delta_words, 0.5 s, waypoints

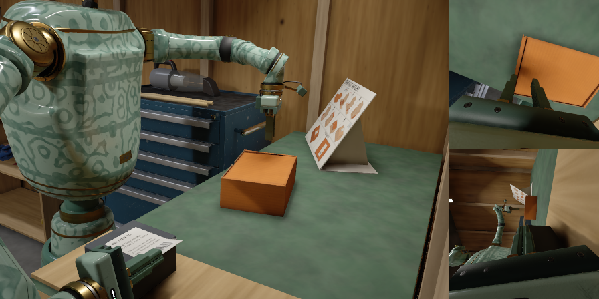R -103 358 563, 53 0 85, 23 96 -14, 0. L 145 304 1156, 1 100 -2, -26 -1 -97, 30. Base. Camera 450, 1 29 96, 100 -3 0

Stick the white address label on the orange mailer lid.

R up 18 tipnear 1 cw 1 open 1 L right 1 down 1 B500500500
